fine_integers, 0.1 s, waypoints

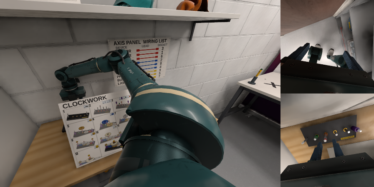R 548 -399 908, 1 0 -100, -77 -64 0, 33. L 292 113 664, 10 -6 -99, 13 -99 7, 110. Base. Head -72 34. Camera 57 -84 1311, 25 -79 -57, -95 -31 0
54797,-39944,90822,-28448,13262,-66,3315,29181,11251,66447,30674,2106,1524,11000,0,0,0,-12600,6014

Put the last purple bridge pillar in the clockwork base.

52773,-41370,91466,-28530,13232,62,3315,29160,11238,66447,30678,2105,1531,11000,-32,-22,-2,-12580,6014
